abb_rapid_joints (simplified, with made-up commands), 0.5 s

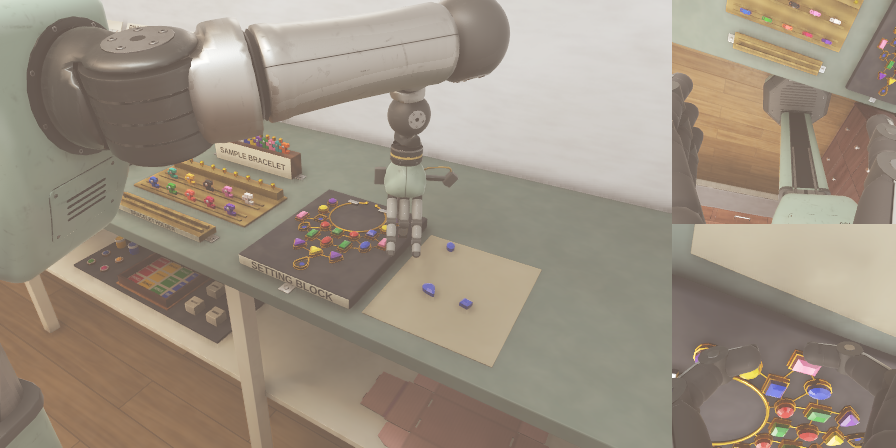R joints 99 52 -120 88 -72 8 -69, 525 -392 48, -8 -2 -100, -97 -24 8, 29, tips 0 -26 130, 23 101 131, 0 21 131, -23 103 129. L joints 152 5 -140 73 -85 69 -139, 541 141 495, 0 0 -100, 0 -100 0, 126, tips 0 76 145, 23 -74 147, 0 -74 147, -23 -74 147. Torso joints 729. Base. Camera -313 -558 589, 80 29 -53, 33 -94 -1
T_ROB_R: MoveAbsJ [99.0,51.8,-120.0,87.8,-71.8,8.0,-68.9], v10, fine, tool0;
T_ROB_R: g_MoveTo 29.1;
T_ROB_R: Set_thumb [0.0,-25.6,129.7];
T_ROB_R: Set_index [23.0,100.7,130.9];
T_ROB_R: Set_middle [0.0,21.3,130.8];
T_ROB_R: Set_ring [-23.0,102.6,129.2];
T_ROB_L: MoveAbsJ [151.9,4.8,-139.7,72.5,-84.7,68.6,-138.9], v10, fine, tool0;
T_ROB_L: g_MoveTo 126.1;
T_ROB_L: Set_thumb [0.0,75.7,144.9];
T_ROB_L: Set_index [23.0,-74.1,146.5];
T_ROB_L: Set_middle [0.0,-74.1,146.5];
T_ROB_L: Set_ring [-23.0,-74.1,146.5];
Set_torso [729.2];
Set_base [0.0,0.0,0.0];

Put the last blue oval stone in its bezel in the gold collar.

T_ROB_R: MoveAbsJ [95.1,50.6,-122.3,68.2,-68.1,13.2,-82.7], v200, fine, tool0;
T_ROB_R: g_MoveTo 27.6;
T_ROB_R: Set_thumb [0.0,-23.9,128.9];
T_ROB_R: Set_index [23.0,102.7,128.9];
T_ROB_R: Set_middle [0.0,21.9,130.7];
T_ROB_R: Set_ring [-23.0,102.5,129.6];
T_ROB_L: MoveAbsJ [151.9,4.9,-139.6,72.6,-84.7,68.6,-138.9], v10, fine, tool0;
